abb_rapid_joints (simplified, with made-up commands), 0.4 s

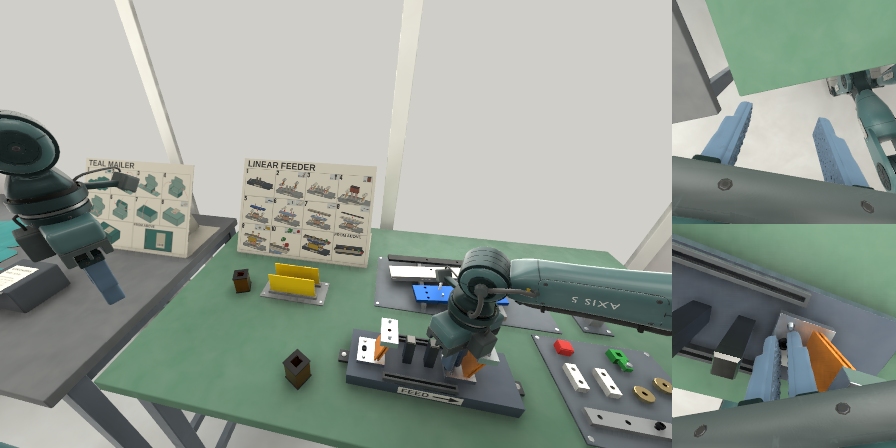R joints 91 37 -105 106 -93 77 36, 428 -137 54, -1 -1 -100, 55 -84 0, 8. L joints 120 89 -98 118 100 -108 5, 327 413 235, 1 0 -100, -43 -90 0, 58. Torso joints 381. Base. Head 11 31. Camera 118 18 512, 84 17 -52, 20 -98 0
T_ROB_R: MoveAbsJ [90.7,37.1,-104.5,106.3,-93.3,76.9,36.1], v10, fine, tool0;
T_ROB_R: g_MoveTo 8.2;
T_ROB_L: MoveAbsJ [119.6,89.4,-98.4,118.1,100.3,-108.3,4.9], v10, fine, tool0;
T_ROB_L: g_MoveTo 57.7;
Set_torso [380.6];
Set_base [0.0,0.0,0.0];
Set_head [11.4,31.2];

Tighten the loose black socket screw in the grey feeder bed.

T_ROB_R: MoveAbsJ [89.3,37.6,-102.8,106.4,-94.1,77.8,73.0], v20, fine, tool0;
T_ROB_R: g_MoveTo 0.0;
Set_base [0.1,0.0,0.0];
